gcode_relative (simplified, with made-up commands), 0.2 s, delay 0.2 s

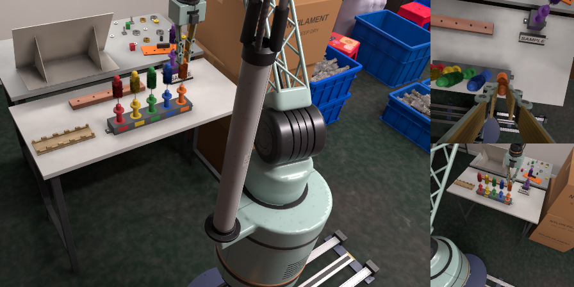R 766 -167 1027, 0 0 -100, 0 -100 0, 20. Base. Camera -435 635 1858, 56 -49 -67, -57 -81 11

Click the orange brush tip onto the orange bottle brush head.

G91 G1 X0.0 Y0.0 Z-0.4 A0.0 B0.0 C0.0 S0.1
